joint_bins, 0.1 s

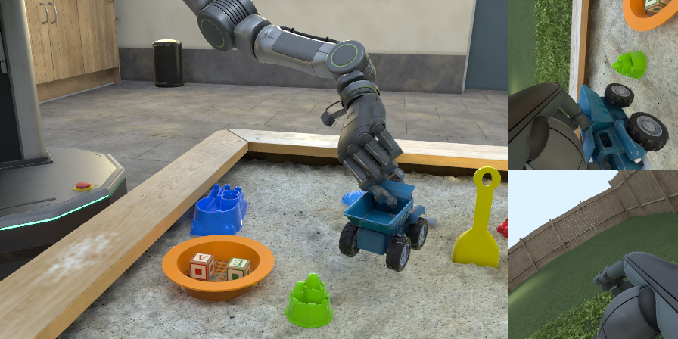R joints -7 44 133 -28 -59 127, 571 -508 735, 97 10 -24, 19 -90 38, 114, tips 18 -13 147, 25 124 148, 5 125 149, -15 125 145, -33 123 122. L joints 28 33 49 73 -43 -117, 777 532 376, 62 32 -72, -40 91 6, 21, tips 18 -29 148, 18 -80 149, 7 -54 74, -12 -51 67, -26 -49 61. Torso joints 405. Camera 1299 -21 658, -83 47 -32, 49 87 0

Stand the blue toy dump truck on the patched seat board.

128 129 129 128 127 129 255 128 128 128 128 128 128 128 128 128 128 128 128 128 128 128 128 128 128 128 128 128 12 128 128 128 128 128 128 128 128 128 128 128 128 128 128 128 135
